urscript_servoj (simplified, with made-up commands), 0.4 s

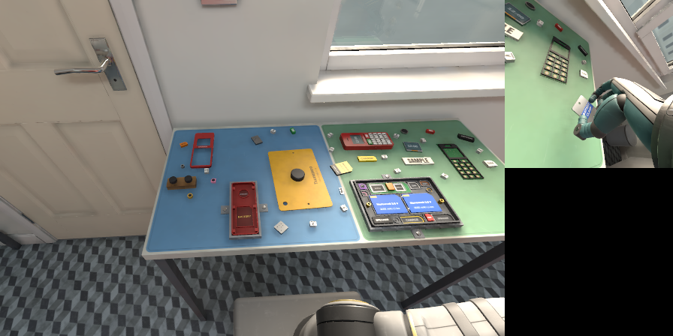R joints 99 59 70 57 -45 56 -16, 346 -526 842, 0 0 -100, 84 -55 0, 18, tips 14 18 91, 14 59 92, 5 37 54. Torso joints 356. Base. Head -3 48. Camera 19 149 1327, 67 -3 -74, -5 -100 0
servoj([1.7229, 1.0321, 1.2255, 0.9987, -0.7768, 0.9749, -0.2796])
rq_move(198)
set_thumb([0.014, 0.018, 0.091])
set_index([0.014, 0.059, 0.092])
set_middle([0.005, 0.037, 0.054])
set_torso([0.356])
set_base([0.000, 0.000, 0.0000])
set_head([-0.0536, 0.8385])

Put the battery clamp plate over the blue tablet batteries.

servoj([1.7194, 1.0346, 1.2243, 0.9935, -0.7776, 0.9755, -0.2810])
rq_move(245)
set_thumb([0.014, 0.021, 0.090])
set_index([0.014, 0.054, 0.090])
set_base([-0.020, 0.085, 0.0001])
set_head([-0.0560, 0.8386])
